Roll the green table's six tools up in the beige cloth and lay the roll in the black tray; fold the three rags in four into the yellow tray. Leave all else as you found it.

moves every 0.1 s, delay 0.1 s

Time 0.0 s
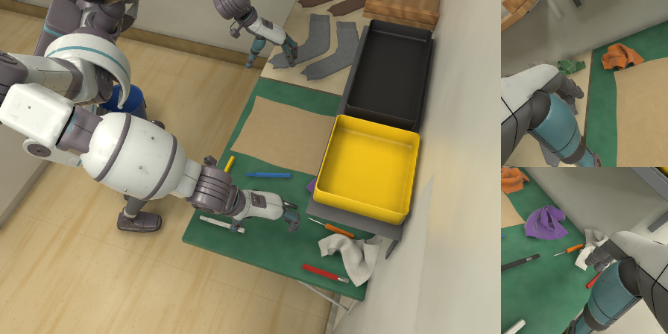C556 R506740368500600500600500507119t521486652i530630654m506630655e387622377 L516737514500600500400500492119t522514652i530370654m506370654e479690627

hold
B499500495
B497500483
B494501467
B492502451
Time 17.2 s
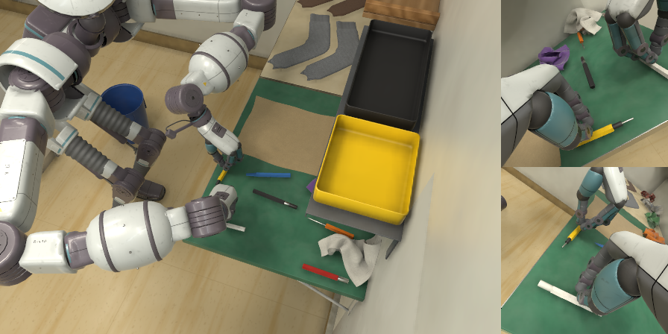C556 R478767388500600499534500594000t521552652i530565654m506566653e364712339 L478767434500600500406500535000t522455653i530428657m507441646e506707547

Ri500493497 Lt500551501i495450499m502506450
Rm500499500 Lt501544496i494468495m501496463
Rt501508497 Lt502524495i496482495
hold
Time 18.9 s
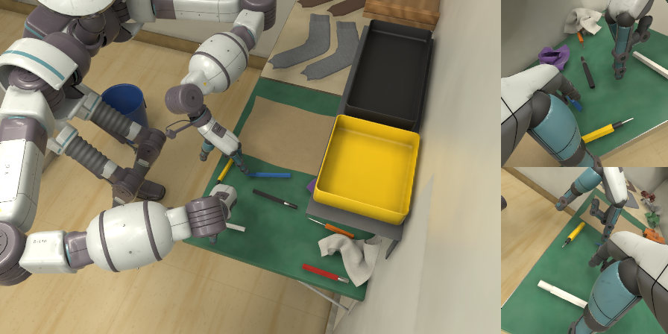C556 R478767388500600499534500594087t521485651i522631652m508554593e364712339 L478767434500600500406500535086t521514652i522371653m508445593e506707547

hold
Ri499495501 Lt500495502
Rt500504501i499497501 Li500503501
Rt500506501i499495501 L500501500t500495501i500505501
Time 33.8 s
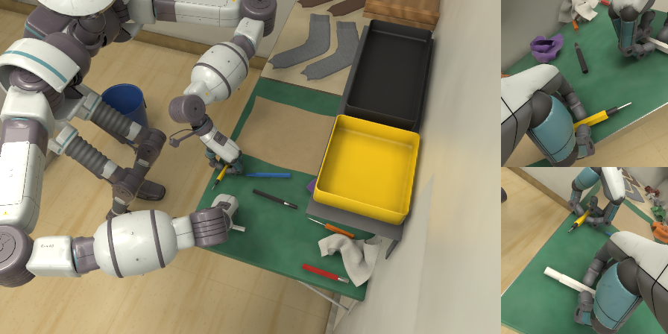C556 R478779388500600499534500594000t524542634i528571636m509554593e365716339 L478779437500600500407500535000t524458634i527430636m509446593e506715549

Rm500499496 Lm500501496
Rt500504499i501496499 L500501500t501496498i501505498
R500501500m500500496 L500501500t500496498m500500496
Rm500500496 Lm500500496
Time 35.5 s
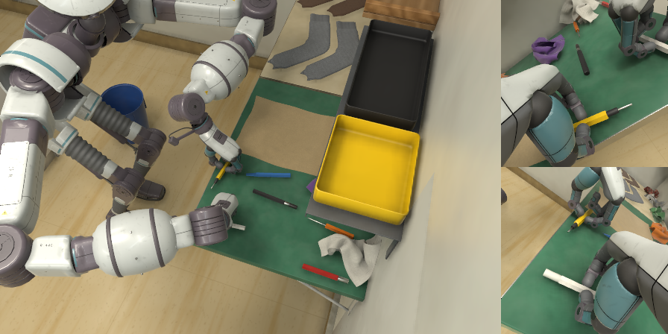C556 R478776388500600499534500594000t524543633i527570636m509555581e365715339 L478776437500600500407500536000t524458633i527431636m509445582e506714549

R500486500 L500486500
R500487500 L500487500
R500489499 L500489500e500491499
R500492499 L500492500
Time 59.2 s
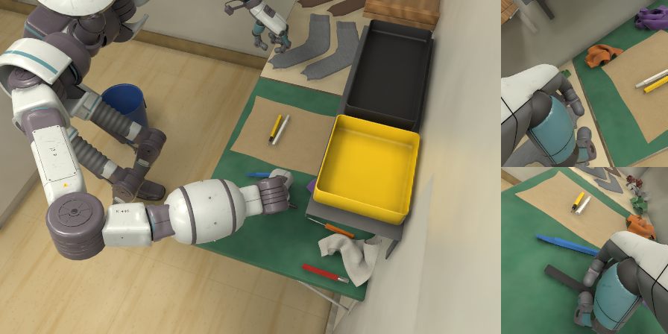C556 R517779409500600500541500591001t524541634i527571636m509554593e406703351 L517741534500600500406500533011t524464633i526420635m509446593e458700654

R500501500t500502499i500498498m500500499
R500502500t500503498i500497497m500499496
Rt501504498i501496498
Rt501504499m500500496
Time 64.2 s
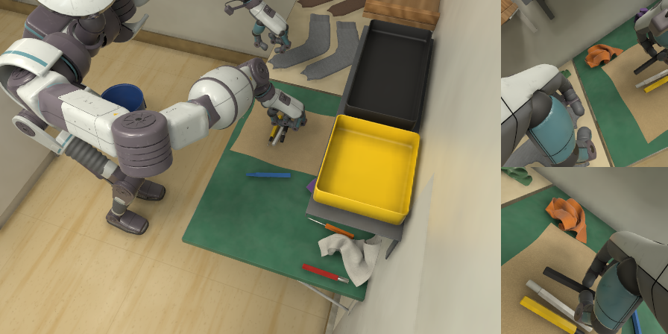C556 R528767470500600500595500468000t524542633i527570635m509555581e444676387 L517741534500600500406500533011t524464633i526420635m509446593e458700654

R502512507500504500500
R501512506500503500500
R501509503500502500500
R500505501
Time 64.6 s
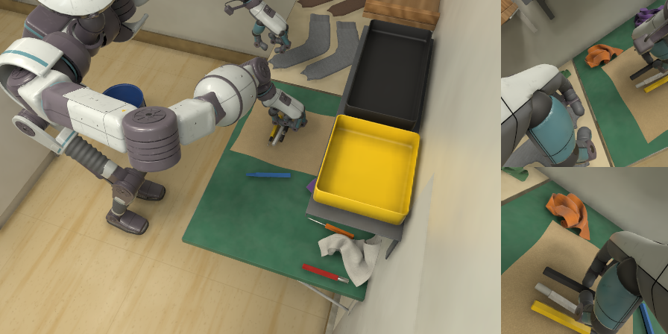C556 R529772473500600500593500463000t524542633i527570635m509555581e447678390 L517741534500600500406500533011t524464633i526420635m509446593e458700654

hold
hold
R501502500500501500500
R501504500500502500500
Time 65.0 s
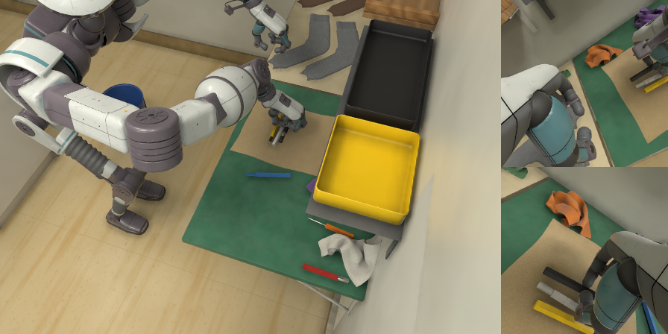C556 R529773473500600500593500462000t524542633i527570635m509555580e447679390 L517741534500600500406500533011t524464633i526420635m509446593e458700654

R501506500500502500500
R500506500500502500500
R500507500
R500506500500501500500e502500503
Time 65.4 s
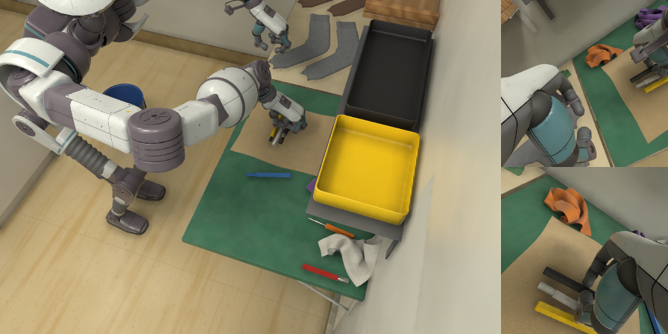C556 R530775473500600500592500460000t524542633i527570635m509555581e448680391 L517741534500600500406500533011t524464633i526420635m509446593e458700654

R500503500500501500500
hold
R500500500
hold
hold
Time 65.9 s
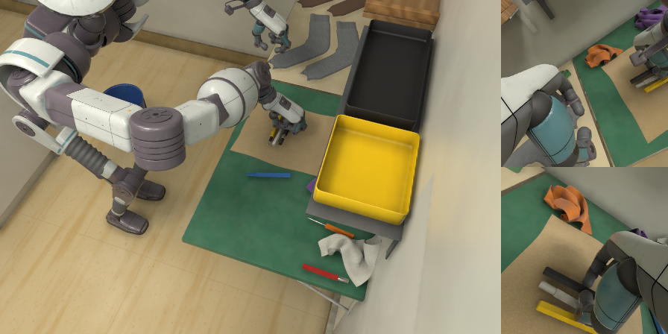C556 R530776473500600500591500459000t524542633i527570635m509555581e448680392 L517741534500600500406500533011t524464633i526420635m509446593e458700654

hold
Rt500502499i500498499
Rt500499500i500499500
Ri500501500
Rt500499500
Rt500499500i500502500
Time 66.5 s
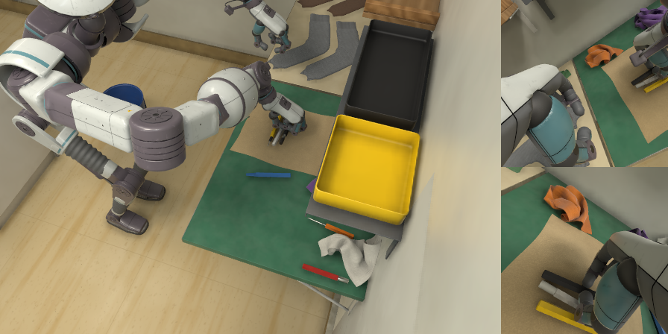C556 R530776473500600500591500459001t524541633i527570636m509555581e448680392 L517741534500600500406500533011t524464633i526420635m509446593e458700654

Rt500498500i500502500
Rt500495500i499505500m500500501
Rt500495500i499508500m500499506
Rt500497500m500500507
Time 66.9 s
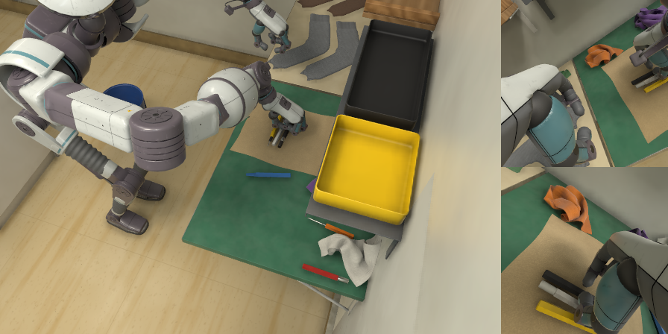C556 R530776473500600500591500459006t524538633i527574636m509555581e448680392 L517741534500600500406500533011t524464633i526420635m509446593e458700654

Rt500500501m500500508
Rt500501500m500500507
hold
hold
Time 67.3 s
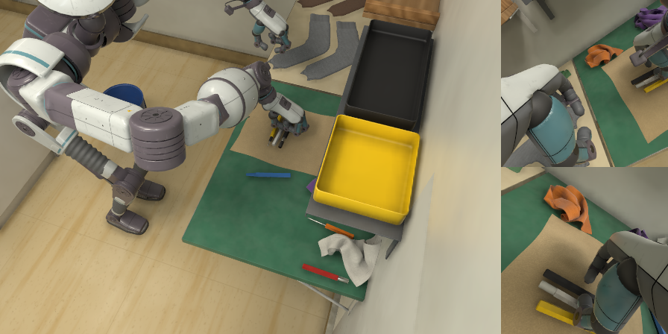C556 R530776473500600500591500459009t524537634i526579636m509554591e448680392 L517741534500600500406500533011t524464633i526420635m509446593e458700654

Rm500500501
hold
Rm500500501
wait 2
R500497500
R500494500
R500491500
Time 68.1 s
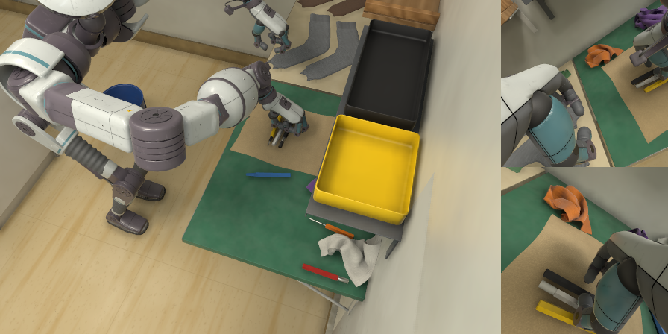C556 R530775473500600500591500459009t524537633i526579636m509554593e448679391 L517741534500600500406500533011t524464633i526420635m509446593e458700654

R500489500
R500487500
R500487500
R500490500
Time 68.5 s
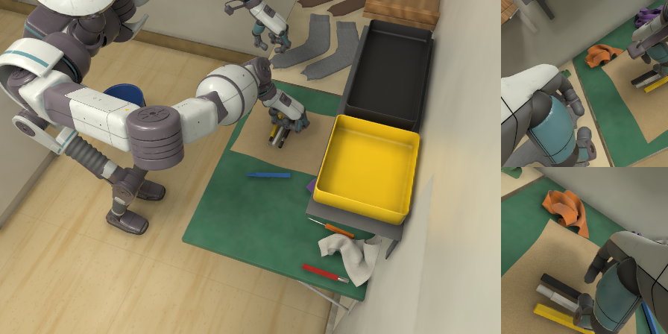C556 R530771473500600500591500459009t524537633i526579636m509554593e447677391 L517741534500600500406500533011t524464633i526420635m509446593e458700654

R500493499500499500500
R499495497500496500500e495494496
R498495495500494500500
R497495492500491500500
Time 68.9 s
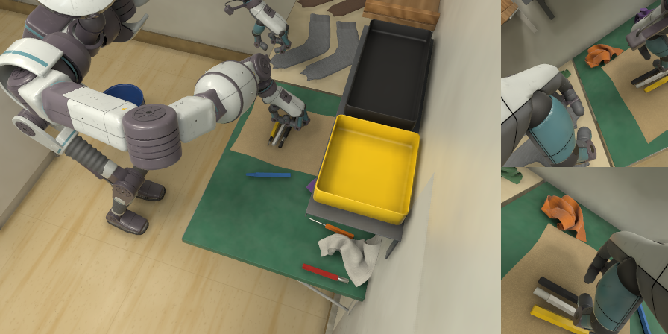C556 R529768472500600500593500462009t524537633i526579636m509554593e445675389 L517741534500600500406500533011t524464633i526420635m509446593e458701654

R497495491500489500500
R496496488500487500500
R496496487500485500500
R495496486500483500500e479499476
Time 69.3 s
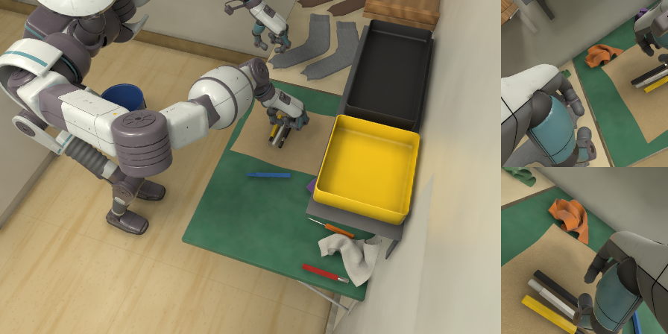C556 R528766468500600499598500478009t524537633i526579636m509554593e439675381 L517741534500600500406500533011t524464633i526420635m509446593e458701654

R495496485501482500500e478498477
R495497484501481500500
R494498483500481500500
R494498483500481500500
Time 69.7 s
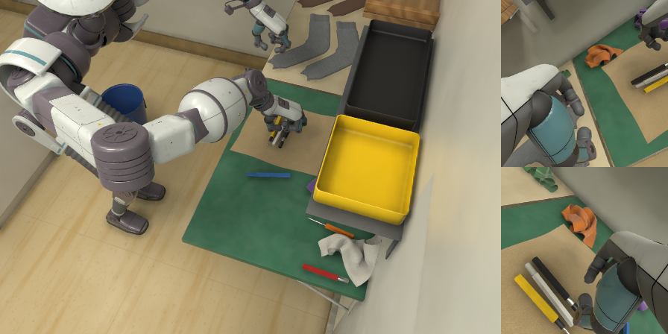C556 R526764462500600499600500505009t524537633i526579636m509554593e430675372 L517741534500600500406500533011t524464633i526420635m509446593e458700654

R495498484501481500500e480500483
R495499485501481500500e482501485
R496498486500482500500
R496499486500484500500
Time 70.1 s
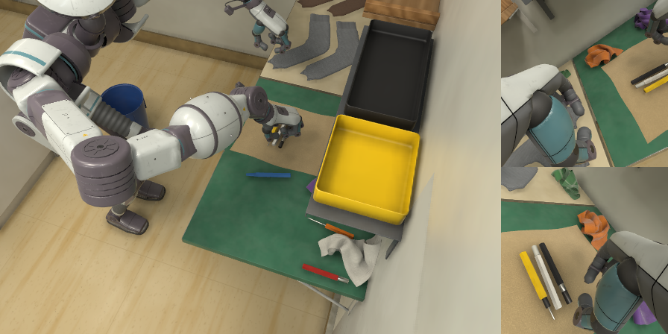C556 R523764456500600499595500532009t524537633i526579636m509554593e422676366 L517741534500600500406500533011t524464633i526420635m509446593e458700654

R496500488500485500500
R496501488500485500500
R497500489500486501500
R498500492501491501500
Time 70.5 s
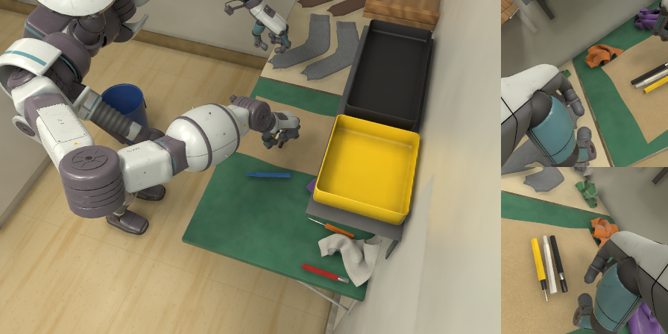C556 R522764451501600499585500552009t524537633i526579636m509554593e418679362 L517741534500600500406500533011t524464633i526420635m509446593e458700654

R499500497501496500500
Re500497501
R500500501
hold
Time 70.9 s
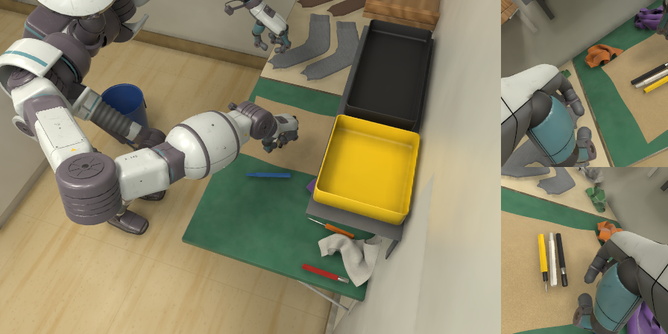C556 R521764449500600500582500557009t524537633i526579636m509554593e417679361 L517741534500600500406500533011t524464633i526420635m509446593e458700654

R500501499500499500500t500499500
R498501494500494500500
R497501490500488500500i500501499
R496501487500484500500
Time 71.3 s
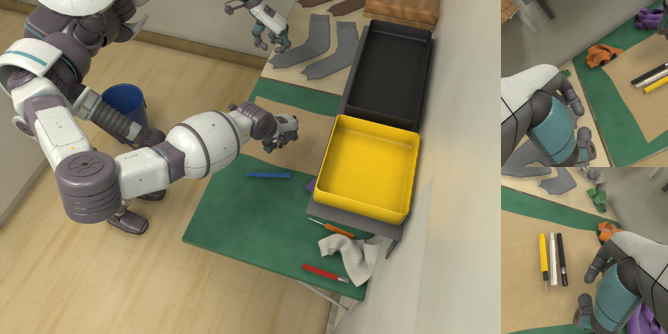C556 R521764448501600500579500562010t524536633i526579636m509554593e416682359 L517741534500600500406500533011t524464633i526420635m509446593e458700654

R496501487500483500500i500501500
R496502487500484501500
R496503487500484501500t500499500i500501500
R496503487500484500500e499515497
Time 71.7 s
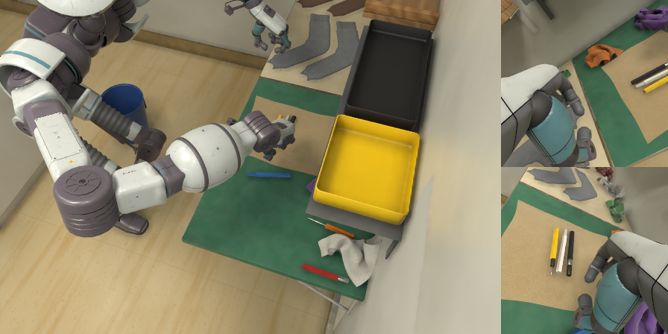C556 R519764443500600500562500578011t524536633i526580635m509554593e414691356 L517741534500600500406500533011t524464633i526420635m509446593e458700654

R496503488500484500500
R497502489499484500500
R497503488499485500500t500499500
R497503489500486501500
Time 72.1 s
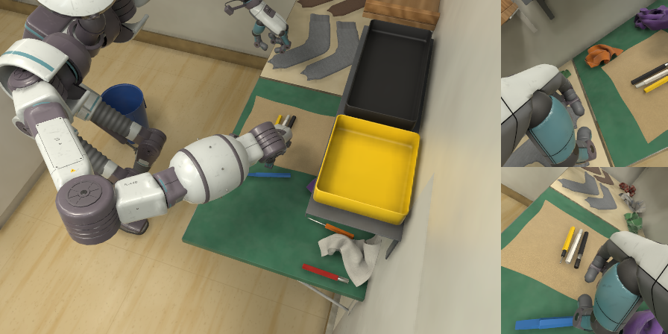C556 R517765438501600500542500591011t524536633i526581635m509554593e414696356 L517741534500600500406500533011t524464633i526420635m509446593e458701654

R497503490500487501500i499501500
R498504491500488500500e504506502
R498504492500489500500t500499500e503502502
R498504493500490501500e505504503
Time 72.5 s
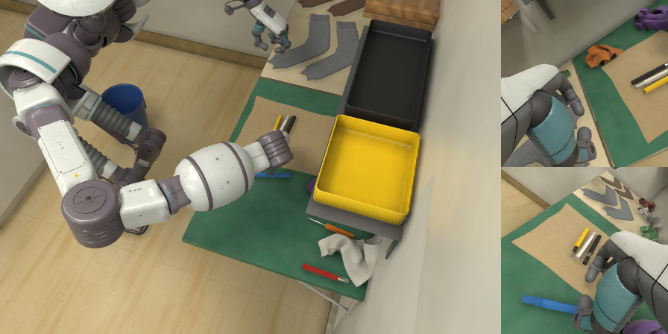C556 R516767434501600500525499597013t524535633i526582635m509554593e415700356 L517741534500600500406500533011t524464633i526420635m509446593e458700654

R498503495499491501500i500501500
R499504496499493500500
R499504497500494500500
R499505498500495500500
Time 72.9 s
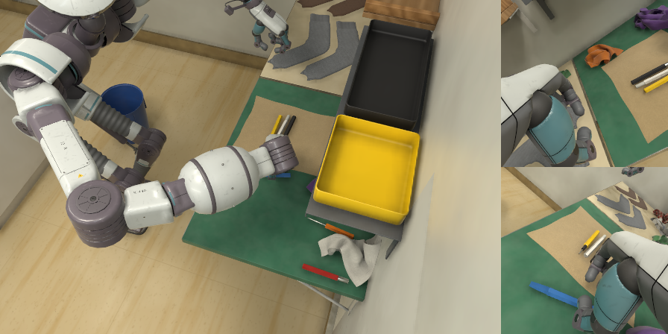C556 R516768432501600500513500599014t524534633i526583635m509554593e416702357 L517741534500600500406500533011t524464633i526420635m509446593e458700654

R500506499500496500500
R500508499499497500500
R500510499500497500500
R500510500500497500500
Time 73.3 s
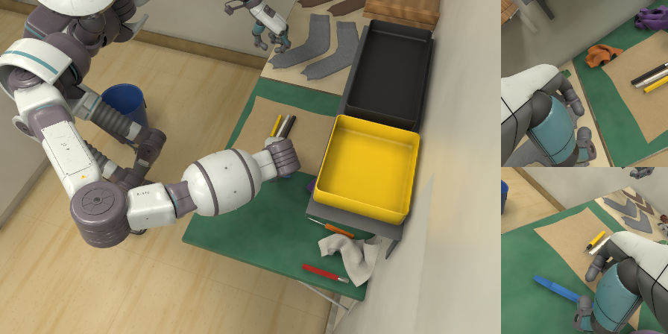C556 R515771431501600500507500600014t524534633i526583635m509554593e418704358 L517741534500600500406500533011t524464633i526420635m509446593e458700654

R500509500
R500507499500498500500
R499505499
hold
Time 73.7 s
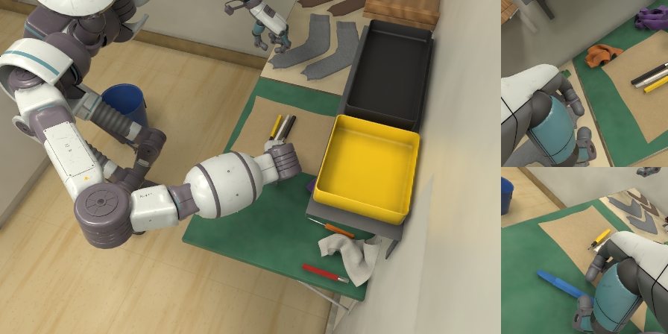C556 R515774431501600500504500600014t524534633i526583635m509554593e418706358 L517741534500600500406500533011t524464633i526420635m509446593e458700654

hold
hold
R500503500
R500506500e502498501
R500508500e502499501
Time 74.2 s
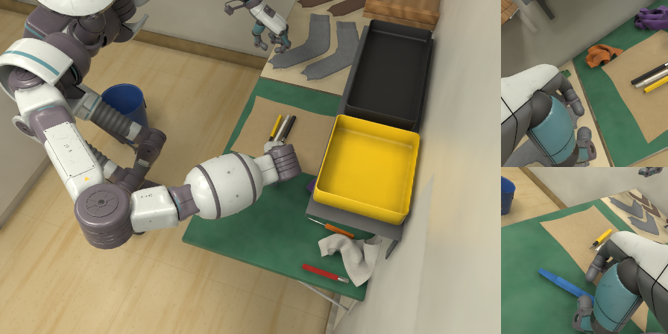C556 R515776431501600500504500600014t524534633i526583635m509554593e418706358 L517741534500600500406500533011t524464633i526420635m509446593e458700654

R500508499
R500508499
R500507499
R500504500
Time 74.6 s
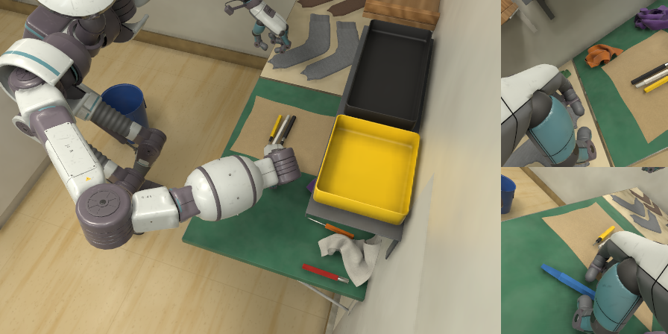C556 R515779430501600500504500600014t524534633i526583635m509554593e418707358 L517741534500600500406500533011t524464633i526420635m509446593e458701654

hold
hold
Rt500503500i500497500
Rt500505500i500496500
Ri500496500
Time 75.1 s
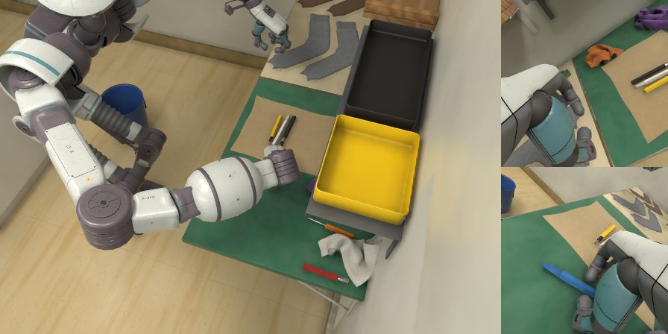C556 R515780430501600500504500600012t524535633i526582635m509554593e418707358 L517741534500600500406500533011t524464633i526420635m509446593e458701654

Ri500496500
Ri500496500
Ri500496500
Rt500501500i500496500
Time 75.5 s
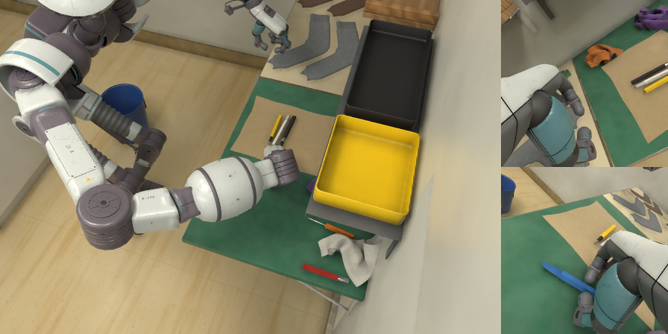C556 R515780431501600500504500600006t524539633i526577635m509554593e418707358 L517741534500600500406500533011t524464633i526420635m509446593e458701654

Rt500503500i500496500
Rt500504500i500496500
Rt500504500i500496500
Rt500499500i500499500
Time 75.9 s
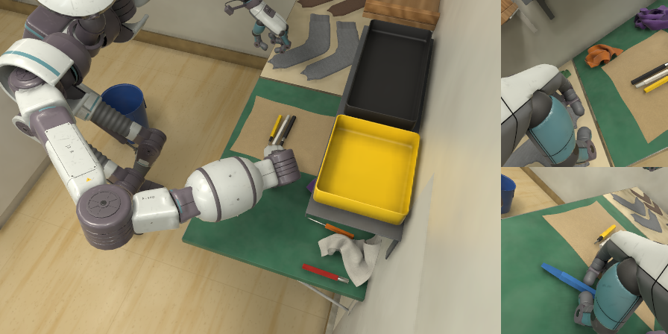C556 R515779431501600500504500600001t524542633i527573635m509554593e418707358 L517741534500600500406500533011t524464633i526420635m509446593e458701654

R500501500t500501499i500498499m500500498
Rt501502498m500499496
Rt501504498i501497498
R500501500m500500496
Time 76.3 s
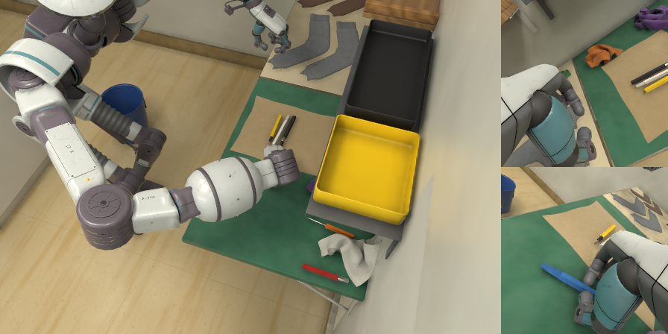C556 R515780431501600500504500600001t524542633i527572635m509554590e418707358 L517741534500600500406500533011t524464633i526420635m509446593e458701654

Rt500503499m500500496
R500501500i500497499m500500496
Rm500500496
R500502500m500500496
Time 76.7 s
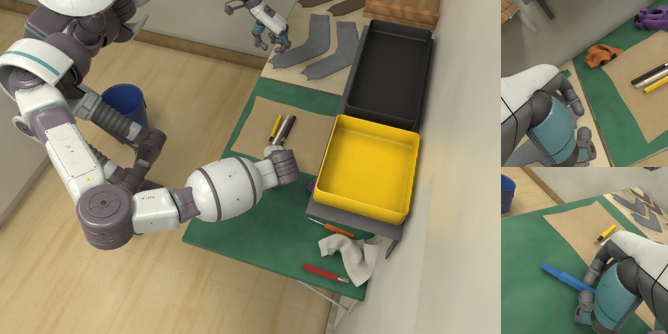C556 R515780431501600500504500600000t524542632i527572635m509554585e418708358 L517741534500600500406500533011t524464633i526420635m509446593e458701654

hold
R500501500m500501497
hold
hold
hold
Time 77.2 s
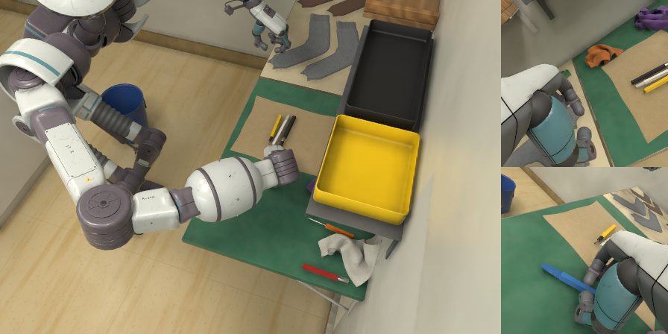C556 R515780431501600500504500600001t524542633i527572635m509555581e418708358 L517741534500600500406500533011t524464633i526420635m509446593e458701654

R500500500
R500497500
R500494500
R500491500
R500489500500501500500
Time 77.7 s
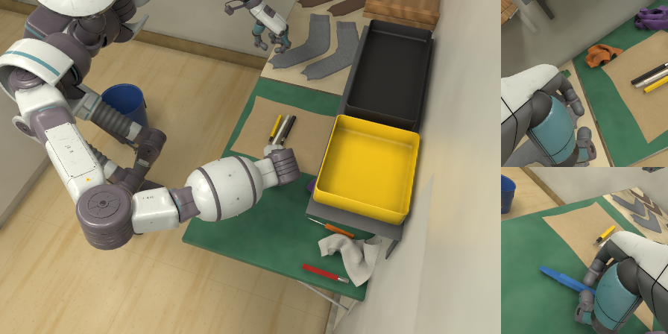C556 R515778431501600500504500600000t524543632i527571635m509555581e418707358 L517741534500600500406500533011t524464633i526420635m509446593e458701654

R500487501
R500485502500503501500e500490500
R501483502500505501500e498487499
R501483503500506500500
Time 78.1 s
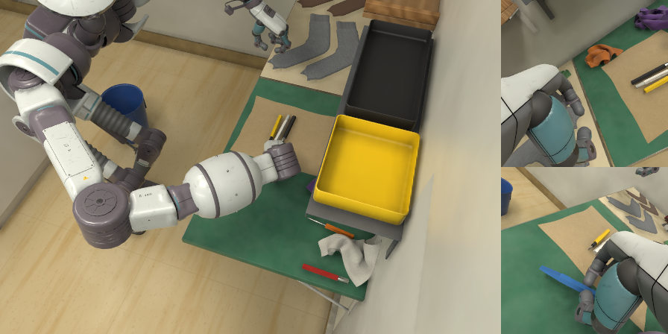C556 R515772431500600500508500600000t524543632i527571635m509555581e418703357 L517741534500600500406500533011t524464633i526420635m509446593e458701654

R500485504500507500500
R500490504500507500500
R501495504500508500500
R501498506500509500500
